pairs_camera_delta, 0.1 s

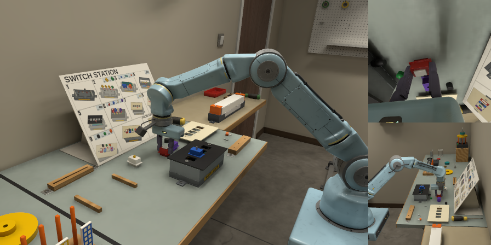R -79 86 946, -6 94 34, -88 -21 43, 33. Camera 437, 5 -94 -34

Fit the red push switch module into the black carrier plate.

position x=+1 y=-15 z=-6 rotation rx=+0.0 ry=-0.1 rz=+0.1 grip=-32
